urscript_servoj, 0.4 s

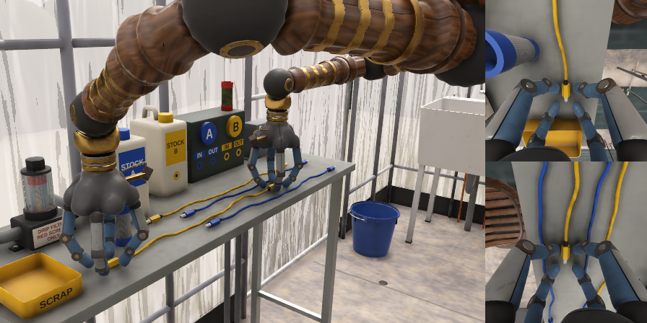R joints 28 79 -98 107 77 -86 126, 597 -7 20, 0 0 -100, 71 -71 0, 43, tips 0 -32 179, 32 0 179, 0 31 178, -31 0 179. L joints 77 99 -114 99 95 -65 63, 593 582 25, 0 0 -100, -72 -70 0, 43, tips 0 31 179, 31 0 178, 0 -31 178, -31 0 178. Torso joints 304. Base. Camera -87 1067 462, 57 -77 -29, -80 -60 2
servoj([0.4859, 1.3815, -1.7023, 1.8761, 1.3481, -1.5025, 2.1972]) # right
rq_move(198) # right
set_thumb([0.000, -0.032, 0.179]) # right
set_index([0.032, 0.000, 0.179]) # right
set_middle([0.000, 0.031, 0.178]) # right
set_ring([-0.031, 0.000, 0.179]) # right
servoj([1.3396, 1.7223, -1.9913, 1.7270, 1.6661, -1.1284, 1.1030]) # left
rq_move(199) # left
set_thumb([0.000, 0.031, 0.179]) # left
set_index([0.031, 0.000, 0.178]) # left
set_middle([0.000, -0.031, 0.178]) # left
set_ring([-0.031, 0.000, 0.178]) # left
set_torso([0.304])
set_base([0.000, 0.000, 0.0000])

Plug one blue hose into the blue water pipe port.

servoj([0.4868, 1.4031, -1.6693, 1.8915, 1.3784, -1.5293, 2.2037]) # right
set_thumb([0.000, -0.031, 0.178]) # right
set_index([0.032, 0.000, 0.178]) # right
servoj([1.3588, 1.7732, -1.9413, 1.7513, 1.7171, -1.1688, 1.0944]) # left
rq_move(198) # left
set_thumb([0.000, 0.032, 0.178]) # left
set_torso([0.305])
set_base([0.000, 0.000, 0.0003])
